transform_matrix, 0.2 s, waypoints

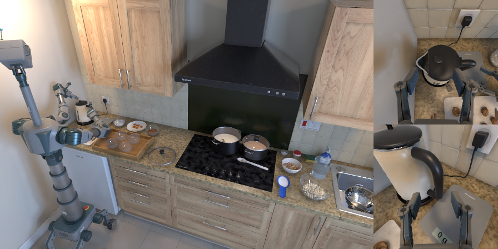R 695 123 149, 69 54 -47, 61 -79 -1, 60. L 701 297 295, 65 -10 -76, -13 -99 1, 68. Base. Camera -1128 -1388 1399, 81 24 -54, 28 -96 0
right matrix: 0.377 0.613 0.694 0.695 0.283 -0.790 0.543 0.123 0.882 -0.008 -0.472 0.149; gripper: 0.060
left matrix: 0.750 -0.133 0.648 0.701 -0.093 -0.991 -0.095 0.297 0.655 0.011 -0.756 0.295; gripper: 0.068
base: 0.000 0.000 0.000

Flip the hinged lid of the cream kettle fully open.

right matrix: 0.377 0.613 0.695 0.695 0.282 -0.790 0.544 0.122 0.883 -0.009 -0.470 0.150
left matrix: 0.750 -0.133 0.648 0.700 -0.092 -0.991 -0.096 0.296 0.655 0.012 -0.756 0.295
base: 0.000 -0.001 0.000
